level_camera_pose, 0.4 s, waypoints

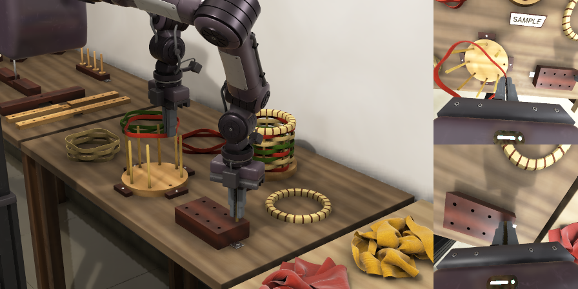R 40 756 1412, 0 100 0, 91 0 -42, 6. L -118 653 1636, 0 100 0, 62 0 -78, 2. Base. Camera 821, 0 39 92, 100 1 0
R510689603500600500591500458006 L470663659500600500562500422002 B500500500

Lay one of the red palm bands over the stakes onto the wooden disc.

R510689603500600500591500458000 L470680659500600500559500419000
